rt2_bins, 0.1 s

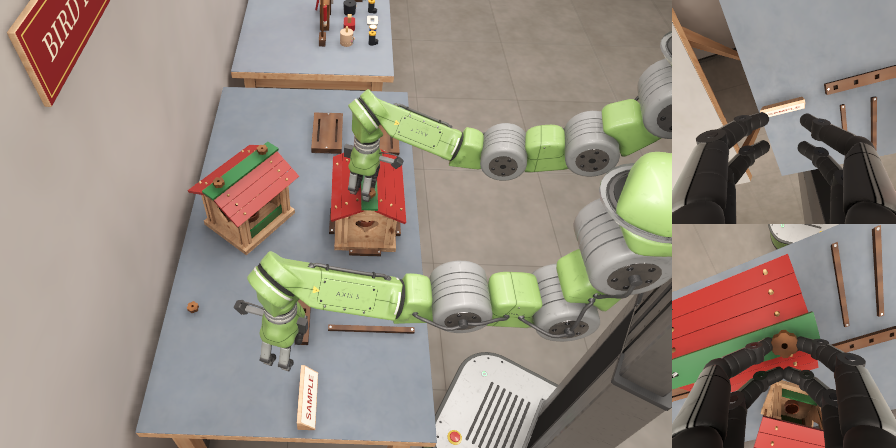R 618 -20 231, 0 0 -100, -22 97 0, 21, tips 18 -17 147, 18 19 146, -18 5 142, -18 -7 142. L 527 451 251, 0 0 -100, 24 -97 0, 34, tips 18 25 146, 18 -25 147, -18 -25 147, -18 25 147. Base. Camera 199 816 1254, 32 -54 -78, -85 -53 1

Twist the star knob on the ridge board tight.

0 127 125 128 128 128 83 244 128 128 128 128 129 128 128 129 128 128 128 128 128 128 128 128 128 128 185 128 128 128 128 128 128 128 128 128 128 128 128 128 128 128
